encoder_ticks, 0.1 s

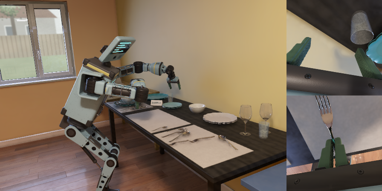R joints 106 6 -86 113 -102 97 81, 340 50 79, 0 2 -100, 42 -91 -2, 6. L joints 133 36 -115 58 -98 75 -101, 703 432 156, 25 36 -90, -82 57 0, 90. Torso joints 361. Base. Camera 469 -1797 566, -4 98 -21, 100 2 -7
3254,2114,1070,3335,884,3150,2974,6,3559,2461,745,2712,933,2898,899,90,361,0,0,2048

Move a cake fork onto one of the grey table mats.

3253,2117,1071,3336,884,3149,2972,0,3558,2457,745,2708,933,2899,899,90,361,-21,20,2061
